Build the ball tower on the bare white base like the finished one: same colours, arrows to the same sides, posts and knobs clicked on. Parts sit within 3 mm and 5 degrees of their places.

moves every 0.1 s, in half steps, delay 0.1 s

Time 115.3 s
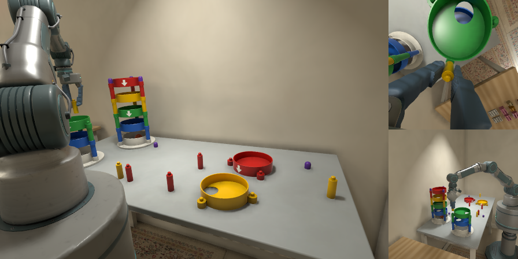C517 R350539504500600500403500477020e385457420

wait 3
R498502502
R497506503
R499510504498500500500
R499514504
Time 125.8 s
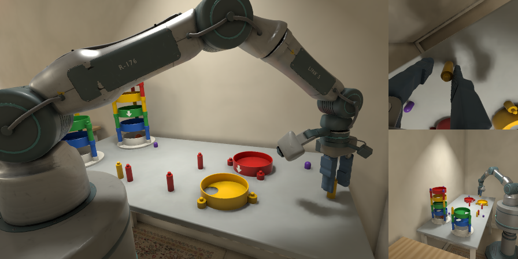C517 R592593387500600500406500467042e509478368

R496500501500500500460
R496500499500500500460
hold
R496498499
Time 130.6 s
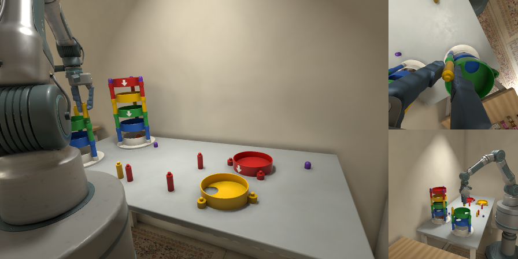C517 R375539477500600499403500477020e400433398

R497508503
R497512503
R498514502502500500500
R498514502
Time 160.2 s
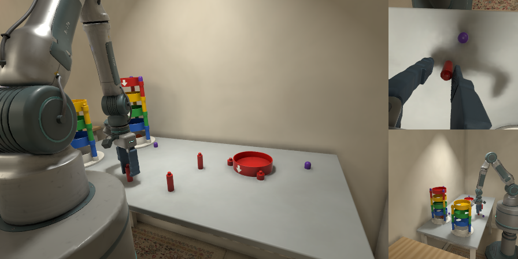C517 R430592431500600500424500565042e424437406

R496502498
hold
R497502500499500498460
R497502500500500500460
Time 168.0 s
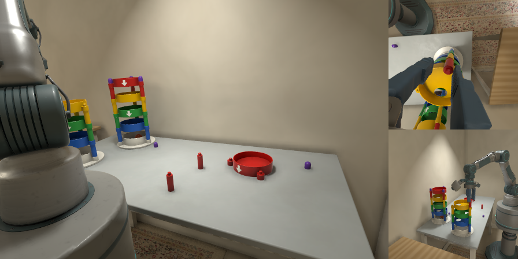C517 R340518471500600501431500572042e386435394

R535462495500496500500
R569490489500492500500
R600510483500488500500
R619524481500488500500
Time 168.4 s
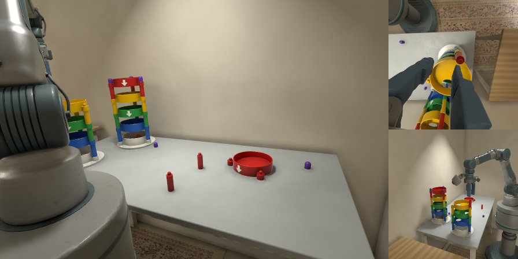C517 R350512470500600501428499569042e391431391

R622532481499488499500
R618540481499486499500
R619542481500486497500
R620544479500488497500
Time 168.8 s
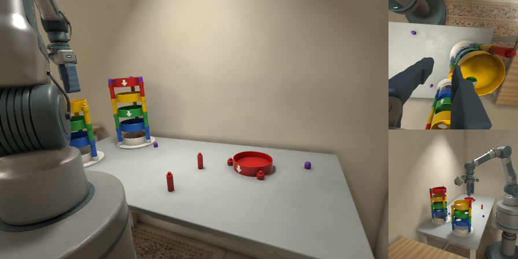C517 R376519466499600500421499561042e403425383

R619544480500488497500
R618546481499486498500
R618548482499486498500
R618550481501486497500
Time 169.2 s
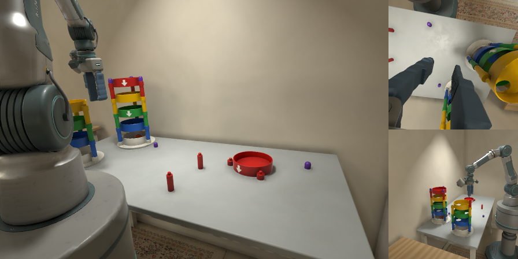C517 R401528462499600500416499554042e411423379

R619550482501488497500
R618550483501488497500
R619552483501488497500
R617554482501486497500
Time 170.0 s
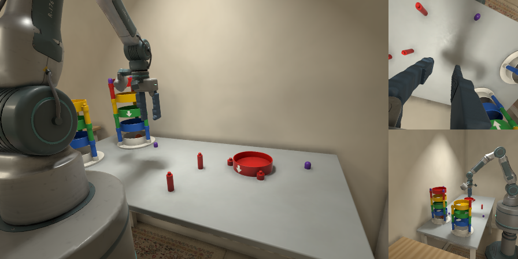C517 R451549454498600500407498536042e427425383

R614560483499488496500
R613562484499486498500
R613566485501486497500
R606568484501488497500
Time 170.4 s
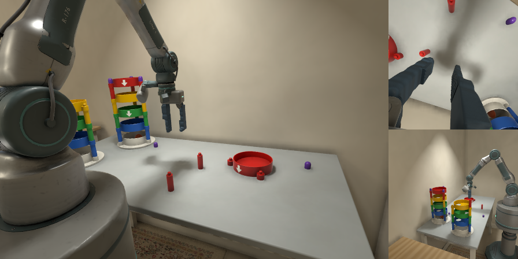C517 R475561450499600500404499527042e440430390

R596568487499488496500
R572560491499490496500
R544550496
R518532498502498498500
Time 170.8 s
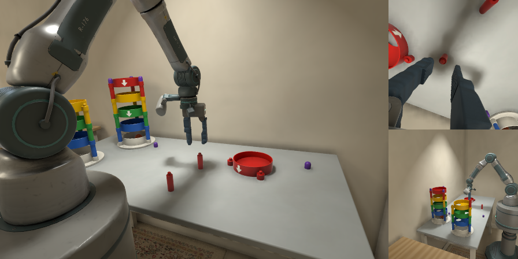C517 R493574448499600500402499519042e453438396

R504514501
hold
R498500500
hold
hold
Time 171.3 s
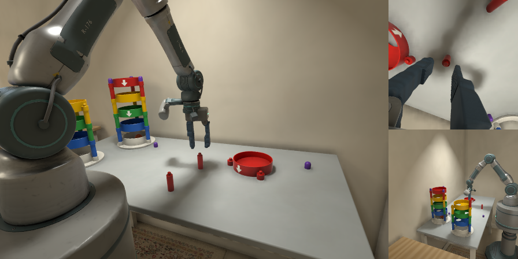C517 R494577448500600501402500519042e455440398

R500522498
R502544498498498498500
R506564497
R506564499
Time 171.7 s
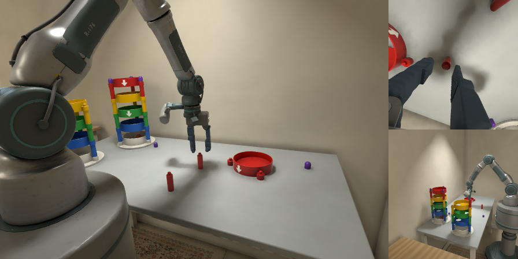C517 R495583447500600500402500518042e457442400

R504554497
R502538498
R500520498
hold
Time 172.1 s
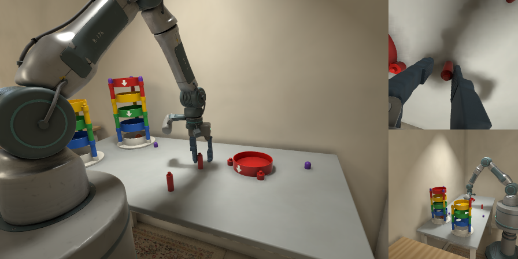C517 R496593447500600499402500518042e462449405

hold
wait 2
R498500500500500500460
R498500500500500500460
R498500500500500500460
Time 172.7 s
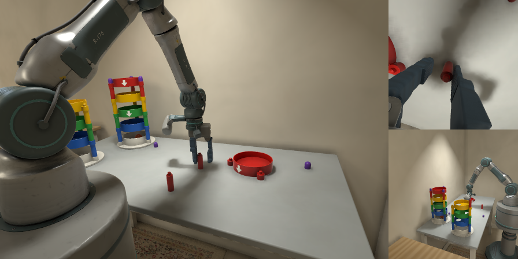C517 R496593447500600500402500518042e462449405

R496502499500500500467
hold
hold
R496492501
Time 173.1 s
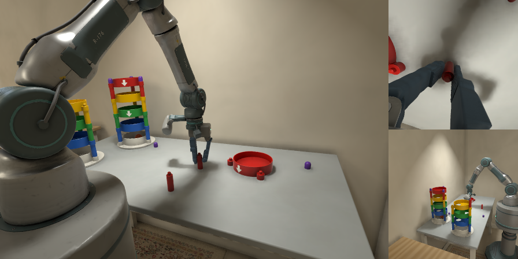C517 R496593447500600500402500518020e462449405

R492474503
R473450509502498500500
R443432521500494500500
R418422531500492500500
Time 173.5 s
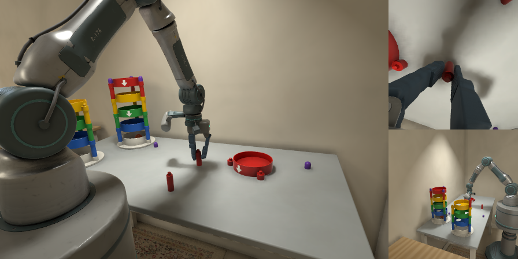C517 R494588448500600500402500517020e459446403

R403422536498490500500
R399424539500490502500
R394426541500492502500
R392430542500492502500
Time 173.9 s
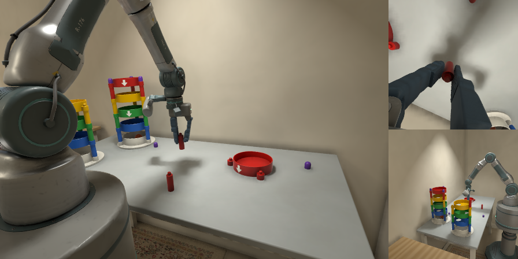C517 R476571455501600500401501511020e444436399

R389432541498492502500
R391434541498490502500
R391434543500490502500
R388436543500492502500
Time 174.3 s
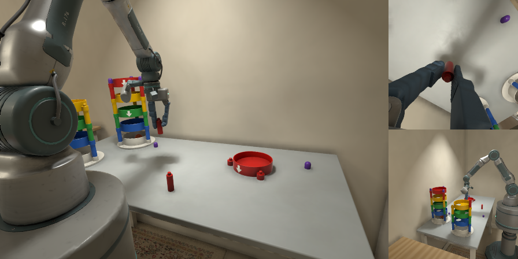C517 R454556463501600500400501505020e432431395

R387438543500492502500
R387440546500492502500
R386442546500490502500
R385444544500490502500
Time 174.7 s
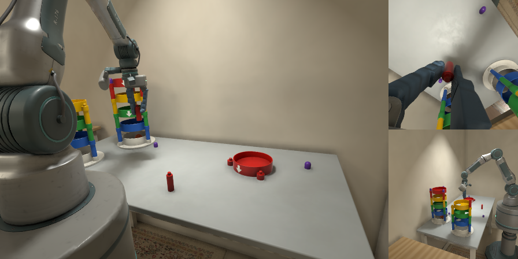C517 R432543472501600500400501499020e422429393

R385444544500492502500
R386446544500492502500
R385448545500490500500
R384450546500490500500
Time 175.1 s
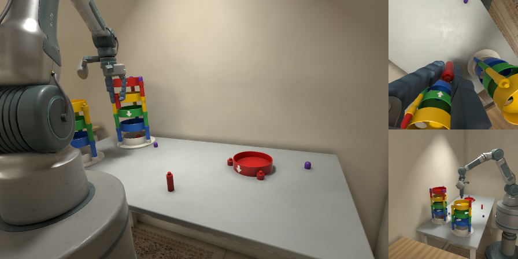C517 R408531482500600500400500493020e413430396

R381452545502492502500
R382456545502492502500
R381458546500490502500
R378464548500490500500
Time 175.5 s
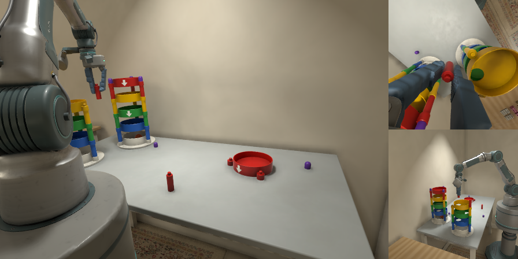C517 R385520491500600500401500486020e403435402

R377472549500492500500
R384488544500492502500
R401506540502492502500
R426524530502494502500
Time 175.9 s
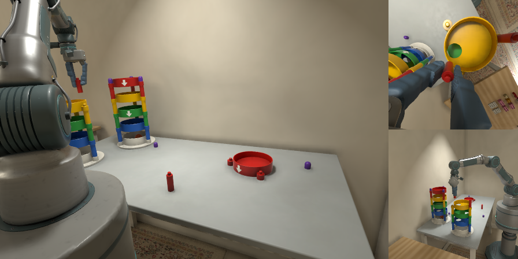C517 R360514500501600499402501480020e391448414

R457534517
R480532508500498500500
hold
hold
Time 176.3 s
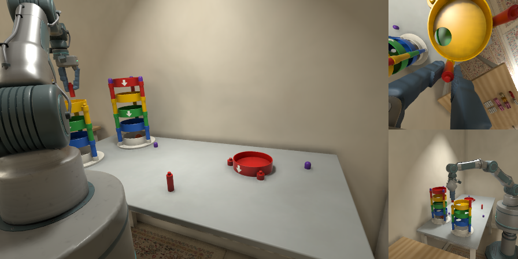C517 R350520504500600500403500477020e385456419

R498502501
hold
R497504503
R495508503
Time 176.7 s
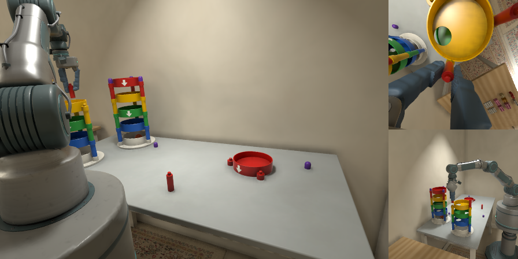C517 R350520505500600500403500477020e385456419

R493512503500500502500
R494514501
R498512501
R498512502
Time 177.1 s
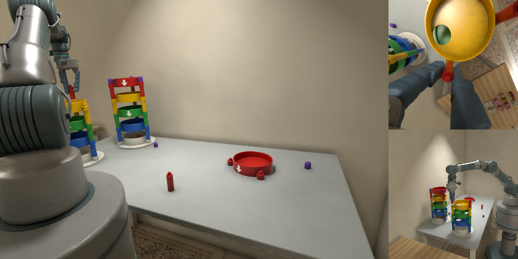C517 R349522505499600500403499477020e385457420

R496514501
R496514501
R496514499
R498512500
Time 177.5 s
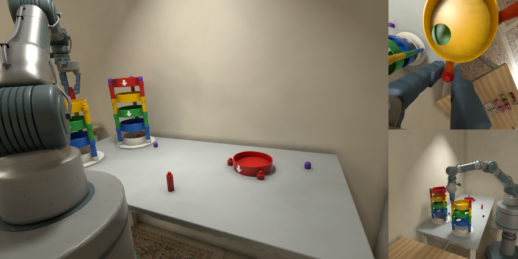C517 R349524505499600500403499477020e385457420

R498512500
R498518500
R498522500
R498516500
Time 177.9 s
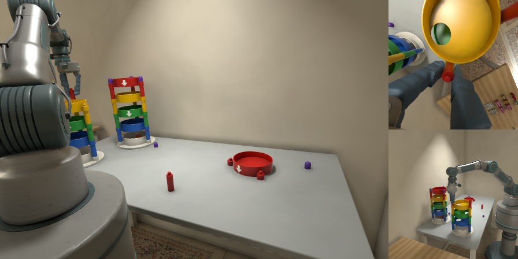C517 R350526505499600500403499477020e385457420

R498516500
R498522500
R498526500
R498532500
R498536500
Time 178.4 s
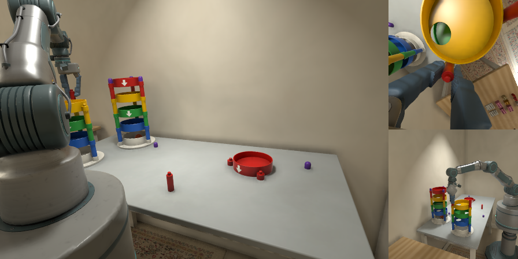C517 R350527505499600500403500477020e385457420

R496540499
R496502501
hold
hold
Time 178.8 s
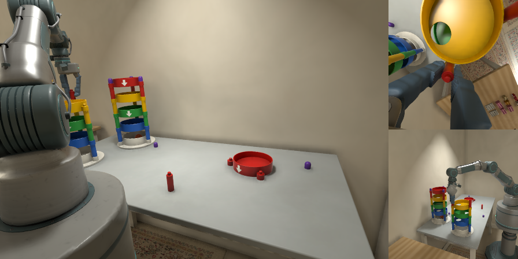C517 R350527505500600500403500477020e385458420

R499504498500500500500
R498504498
hold
hold
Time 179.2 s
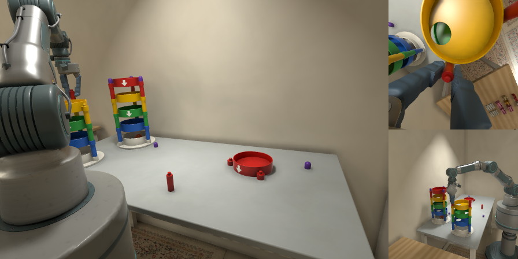C517 R350527505500600500403500477020e385457420

hold
R496502499500500500500
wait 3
R496502499500500500500
hold
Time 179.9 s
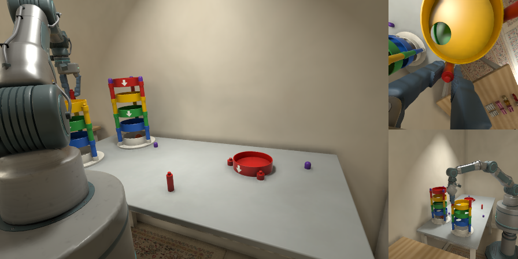C517 R350527505500600500403500477020e385457419

hold
hold
R498502501500500500522
hold
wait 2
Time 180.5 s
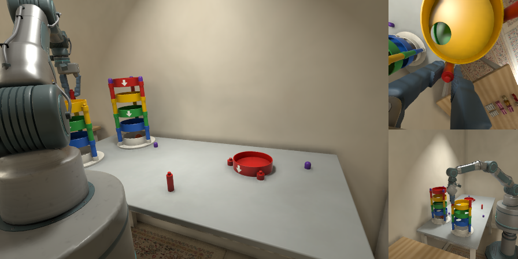C517 R350527505500600500403500477026e385457419

hold
hold
R496498499
R494480499498500500500
R494458499
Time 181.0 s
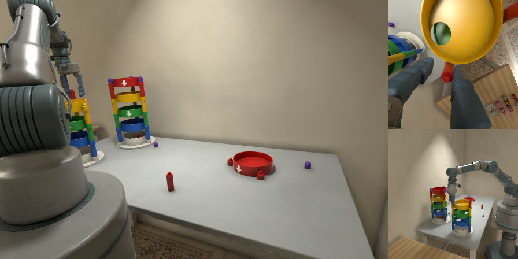C517 R350526505500600500403500477042e385457419

R494440499
R497432497
R511446486
R534470471500502500500
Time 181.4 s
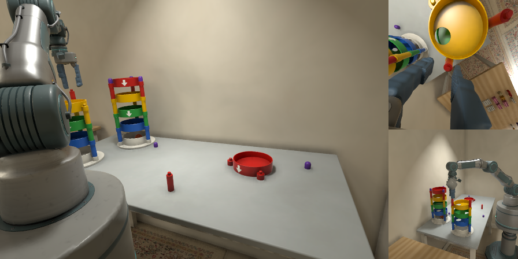C517 R349514504500600500403500477042e385457419

R563498449
R584514431500504500500
R592528420
R593534420500504500500
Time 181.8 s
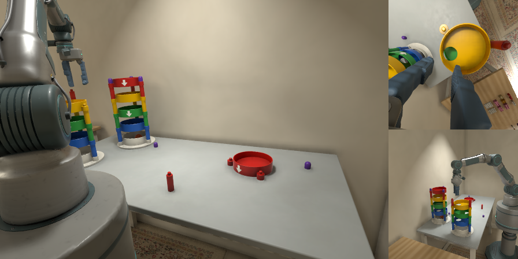C517 R364513493499600500402499479042e393442408

R592542421
R591544422498504498500
R592546422
R592546422498504498500
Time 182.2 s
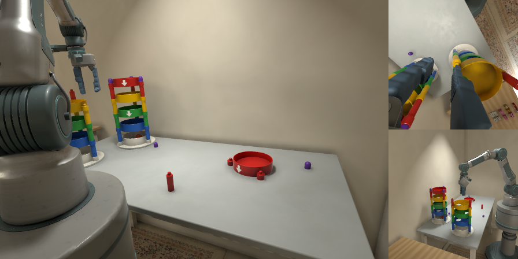C517 R384522477499600501402499481042e404429393

R592548421
R591548423498504498500
R590550424498504498500
R589550425498504498500
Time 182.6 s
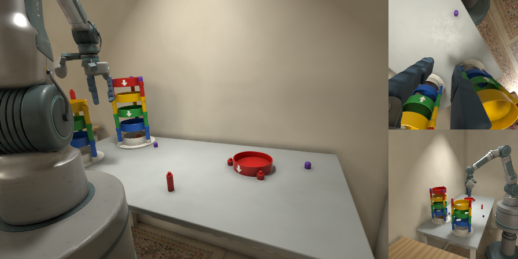C517 R403531461499600500401499483042e412423380

R589552425
R590552424500504498500
R590554424
R589554426498504498500
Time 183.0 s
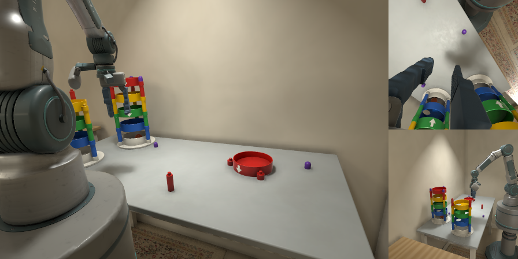C517 R423542445499600500401499486042e418420372

R588556427498504498500
R588558428498504498500
R587560428
R586560427498504498500
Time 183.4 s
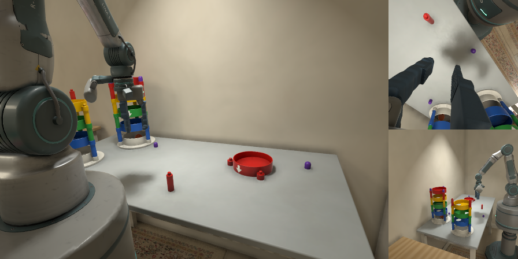C517 R441553430499600500401499488042e423419368

R586564429
R585566432500504496500
R578568437500504496500
R567566445
